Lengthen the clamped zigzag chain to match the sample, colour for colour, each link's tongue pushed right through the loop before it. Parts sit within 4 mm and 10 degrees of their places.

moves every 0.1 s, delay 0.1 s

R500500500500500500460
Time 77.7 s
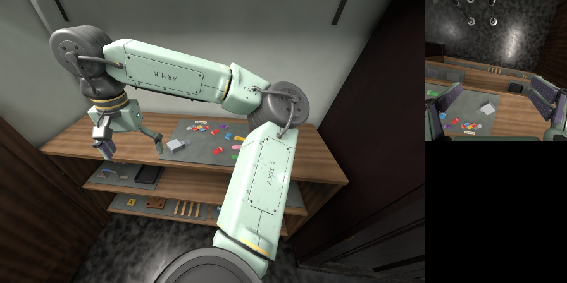C543 R451578321500600500400500495120e537545319

R502500504500505500460
R506501510500514500460
R511504518500525500460
R516506526500536500460
R519507532500543500460
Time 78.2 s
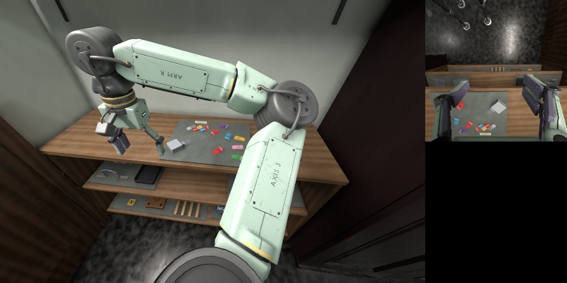C543 R454579327500600500402500522096e540544317

R520509533500545500460
R520511533500545500460e512504495
R520512533501545500462e510506497
R519513533501545500500e508501495
R519512532501544500500e506507500
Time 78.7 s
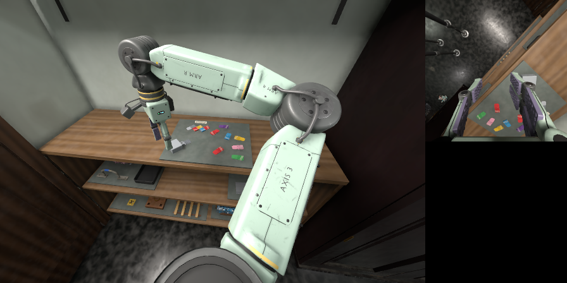C543 R465585345500600500451500587050e547543312

R519513532500544500500e505510502
R519515532500545500500e504503499
R519515531501545499500
R519514532501545499500e502505502
R519516533500544500500e502514506
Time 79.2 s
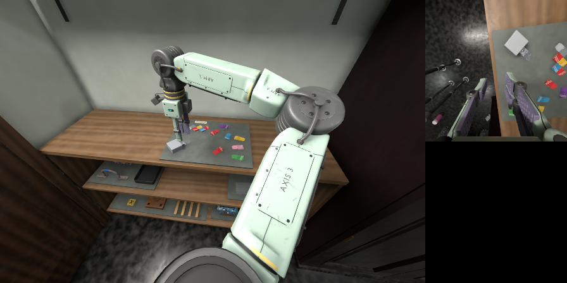C543 R476592362501600500533500594035e549544312

R519518533500545500500e500511505
R519517532501544499500e498504503
R519516532501544499500
R519518532501545500500
R519519533501546500500
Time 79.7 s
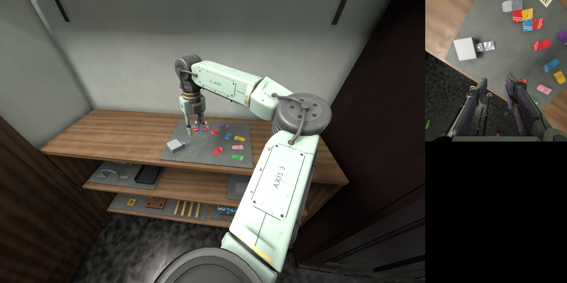C543 R486602380500600499592500539035e548549315

R519519532501545500500
R518519532501544500500
R519520533501545500500
R518519532501544500500
R516517527500538499500
